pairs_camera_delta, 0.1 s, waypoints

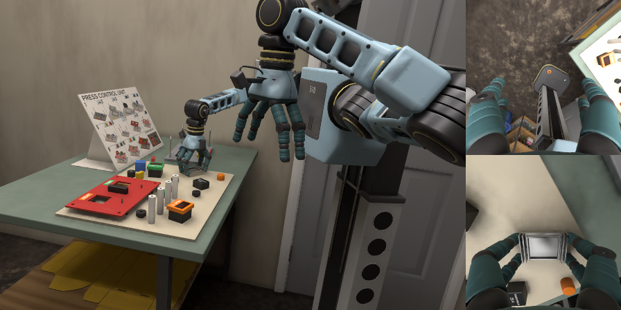R -146 51 1230, -9 95 29, 71 -14 69, 64, tips 19 -40 131, 19 40 131, -19 40 131, -19 -40 131. L 62 -21 612, -9 95 28, -59 -28 76, 112, tips 19 66 131, 19 -66 131, -19 -66 131, -19 66 131. Base. Camera 1237, 9 -96 -28

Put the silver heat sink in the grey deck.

R: position x=+2 y=-25 z=-7 rotation rx=-0.6 ry=+0.6 rz=+0.1 grip=-14 thumb thumb_x=+0 thumb_y=+7 thumb_z=+0 index index_x=+0 index_y=-13 index_z=-1 middle middle_x=+0 middle_y=-12 middle_z=-1 ring ring_x=+0 ring_y=+12 ring_z=-1 | L: position x=+0 y=+0 z=+0 | base forward=+0 left=+0 turn_left=+0.0
